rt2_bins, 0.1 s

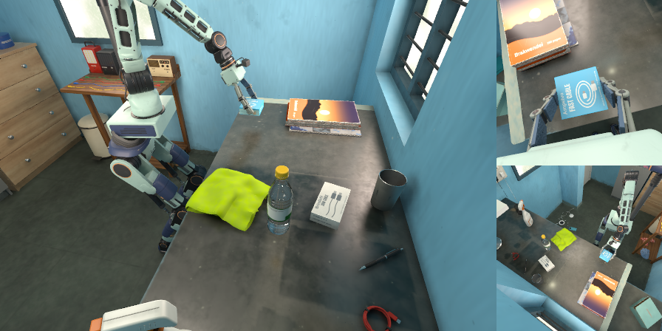R 505 -11 97, 49 -10 -87, -20 -98 0, 87. Base. Camera 567 -1026 614, -7 76 -64, 100 6 -3

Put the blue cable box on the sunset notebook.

0 146 132 132 128 128 129 115 128 128 128
